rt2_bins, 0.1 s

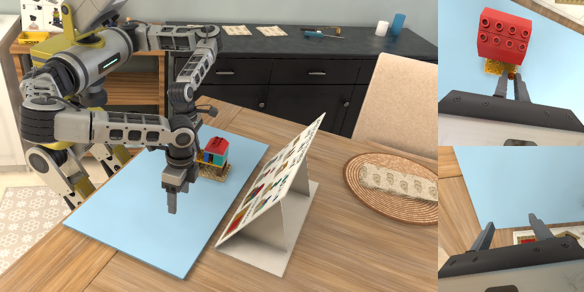R 489 -287 131, 0 0 -100, -5 100 0, 73. L 426 -24 86, 27 1 -96, 5 -100 0, 15. Base. Camera 796 -969 835, -24 78 -58, 93 35 8

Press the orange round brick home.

0 128 128 128 128 128 128 86 128 128 130 128 128 128 255 128 128 128
